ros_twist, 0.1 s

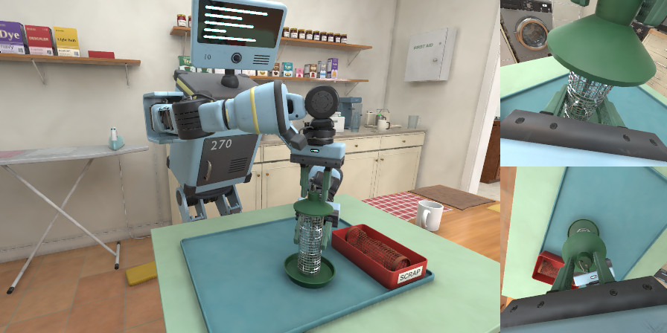R 635 -118 221, -1 0 -100, -91 -42 1, 37. L 634 -122 99, 45 -80 -41, -87 -49 0, 54. Base. Camera 1006 -586 439, -77 58 -25, 60 80 0

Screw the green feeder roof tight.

right_twist: {linear: {x: -0.005, y: 0.000, z: 0.002}, angular: {x: 0.01, y: 0.01, z: 2.14}}
right_gripper: {position: 0.037}
left_twist: {linear: {x: 0.000, y: 0.000, z: 0.000}, angular: {x: 0.00, y: 0.00, z: 0.00}}
left_gripper: {position: 0.045}
cmd_vel: {linear: {x: 0.000, y: 0.000}, angular: {z: 0.00}}
